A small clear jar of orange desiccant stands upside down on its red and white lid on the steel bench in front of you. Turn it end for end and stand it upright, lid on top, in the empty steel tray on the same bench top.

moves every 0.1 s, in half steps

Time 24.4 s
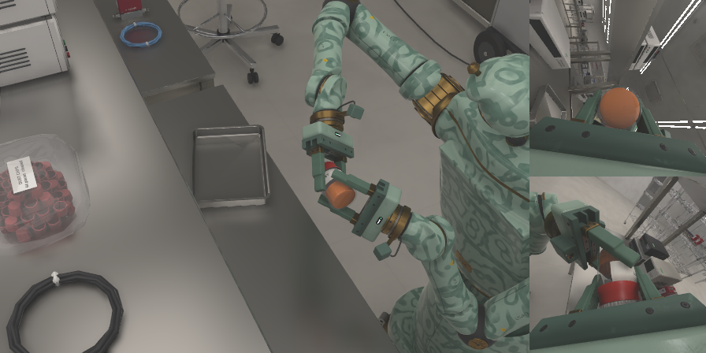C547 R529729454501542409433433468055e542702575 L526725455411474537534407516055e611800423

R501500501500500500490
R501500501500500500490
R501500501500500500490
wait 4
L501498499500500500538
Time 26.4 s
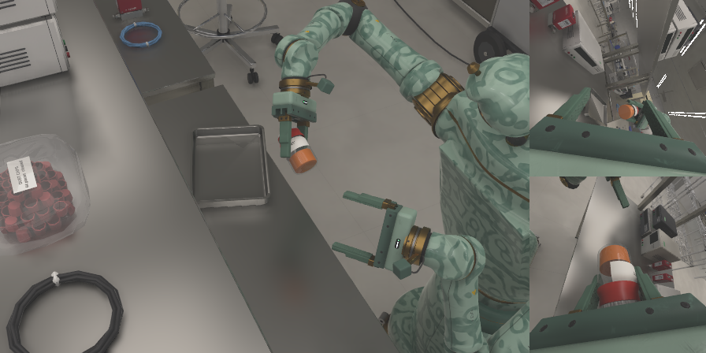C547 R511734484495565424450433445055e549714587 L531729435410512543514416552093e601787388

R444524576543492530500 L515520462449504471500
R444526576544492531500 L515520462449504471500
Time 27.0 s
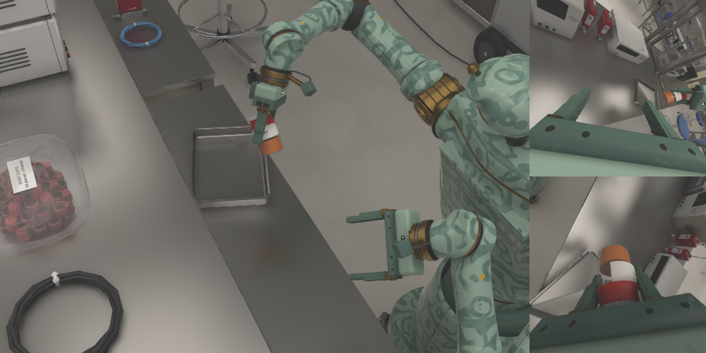C547 R493743507476588458475453415055e550710586 L537735423423558527496454589093e597756363

R446536567544492531500 L520518459449504471500e501402469
R449536564543492530500e497500497 L522516460453504472500e503408476
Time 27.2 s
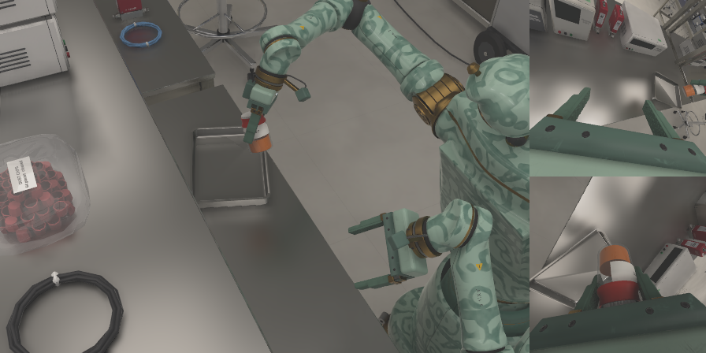C547 R487747514468590471483464408055e550709586 L538737419430569516493471596093e597746360

R453538560543492530500e496504499 L520514462457502473500e506418481
R454544555543492530500 L518512465465502480500
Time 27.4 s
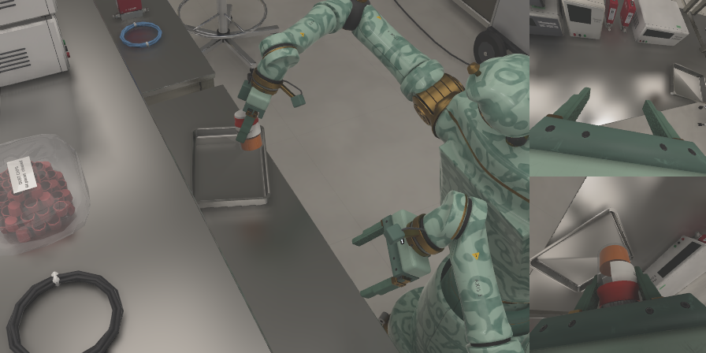C547 R482751521460590483489477403055e550710586 L540738415437577505492487599093e597738358

R455548554544490531500 L518510468475502486500
R460560548536492526500 L517510475485502490500
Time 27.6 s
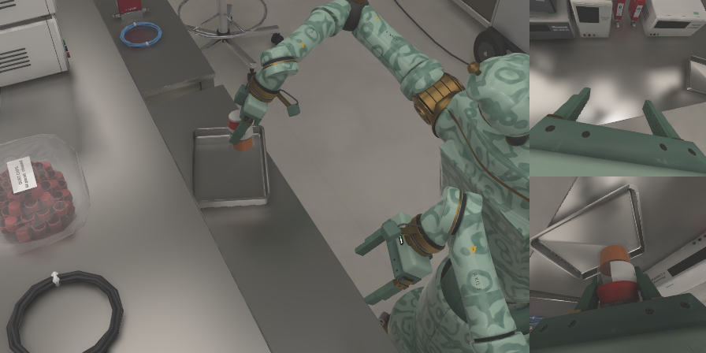C547 R478757526451587495494491401055e549710586 L542740411441581498492497600093e599733356

R466574539522496517500 L509506487
R475578528 L503500497499500499500
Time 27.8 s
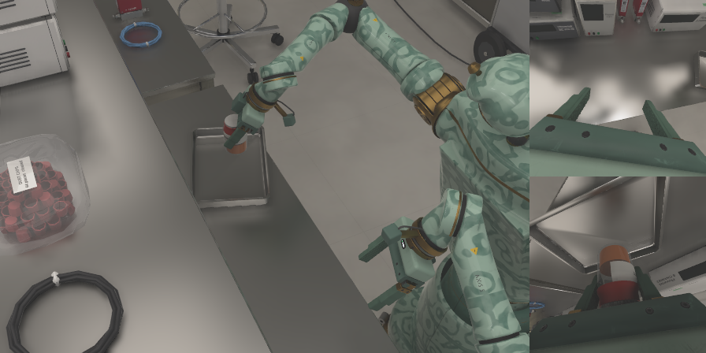C547 R474764530445584502496499400055e549712586 L543740410443582496493500600093e600732355

R487566518
R496542507
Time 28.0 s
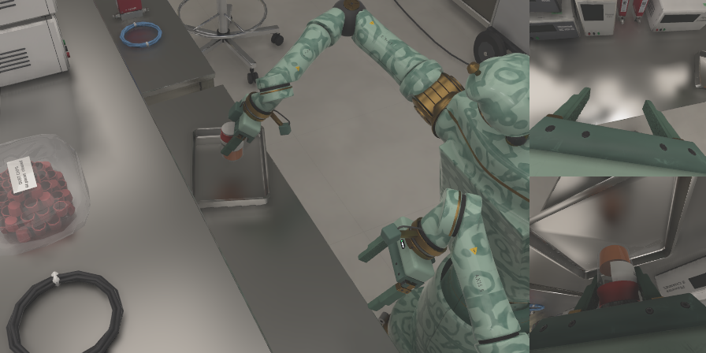C547 R472772532445583502496500400055e548714586 L543740410443582496493500600093e600732355

R501518501501498501500
hold
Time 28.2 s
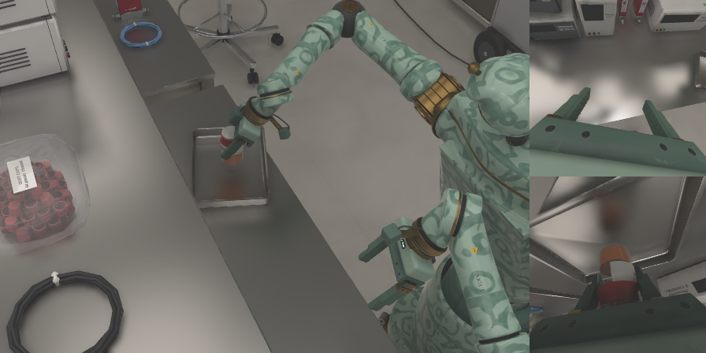C547 R472774533444583502496500400055e548715586 L543740410443582496493500600093e600732355

hold
hold
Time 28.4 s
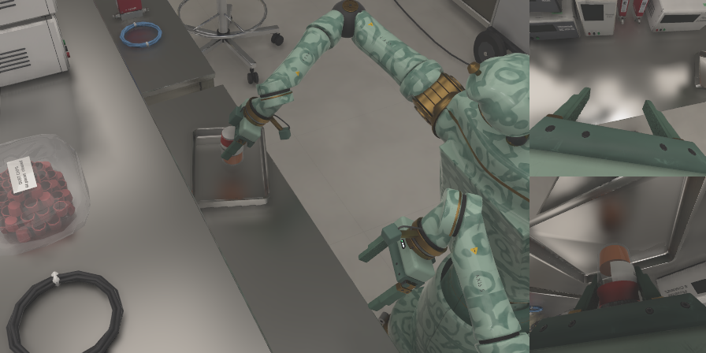C547 R472774533444583503496501400055e548715586 L543740410443582496493500600093e600732355

R501516499e496510499
R501534499
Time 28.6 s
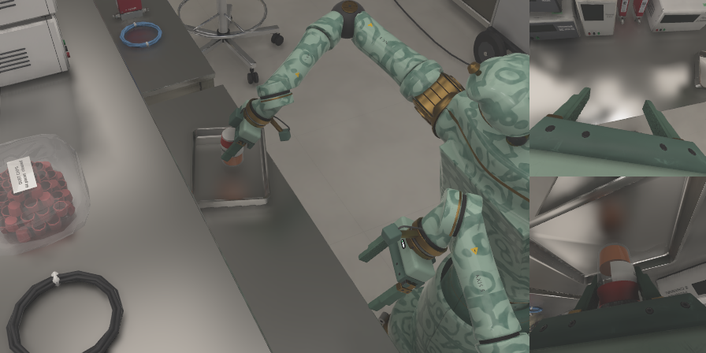C547 R472777532444583503496501400055e548716586 L543740410443582496493500600093e600732355

R501540501
R501530501
